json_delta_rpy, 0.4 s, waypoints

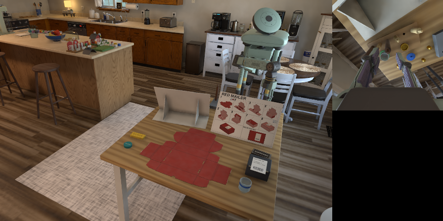R 780 161 225, 0 0 -100, -48 -88 0, 44. Base. Camera 2434 225 927, -78 -41 -48, -47 88 2

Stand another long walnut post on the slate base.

{"arm": {"position": {"x": 0.1, "y": -1.0, "z": -67.8}, "rotation": {"roll": 0.1, "pitch": 0.0, "yaw": 0.0}}, "base": {"forward": -0.1, "left": -0.1, "turn_left": 0.0}}
